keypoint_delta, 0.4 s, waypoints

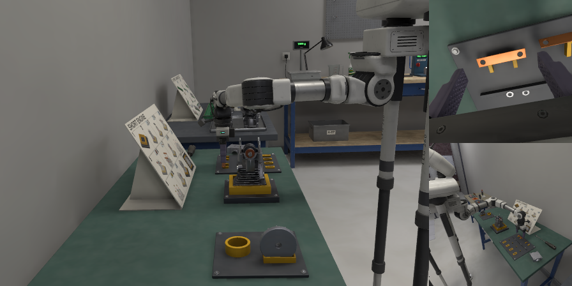R 19 416 1502, -1 100 1, 5 -1 100, 88. Base. Camera 1290, -1 23 97, 100 4 0

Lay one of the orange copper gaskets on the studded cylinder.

R498528501502499505501500493 B500500500
